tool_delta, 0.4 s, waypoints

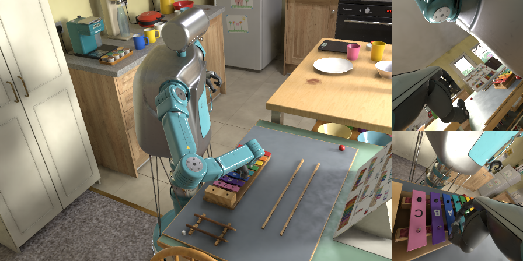R 95 1040 1236, 3 100 0, -23 0 97, 2, tips 18 34 106, 22 57 109, 7 45 63. L 33 917 1787, 50 64 -58, -42 76 49, 19, tips 16 -23 106, 17 -71 108, 7 -44 74. Base. Camera 1098, -5 54 84, 100 9 0

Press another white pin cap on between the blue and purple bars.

R501500507500500500498t503515492i501483489m500500501 L500500500500500500501t500500500i500500500m500500500 B500500500
